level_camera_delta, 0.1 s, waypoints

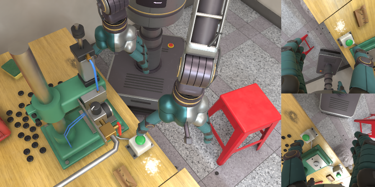R -66 829 682, 0 99 12, 100 0 4, 202, tips 0 -119 232, 37 116 235, 0 116 235, -37 116 235. L 148 830 378, -1 100 0, -100 -1 -4, 202, tips 0 120 232, 37 -117 234, 0 -117 234, -37 -117 234. Camera 1727, 3 84 54, 100 -3 0

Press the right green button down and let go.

R500501500t500500500i500500500m500500500r500500500 L500525500
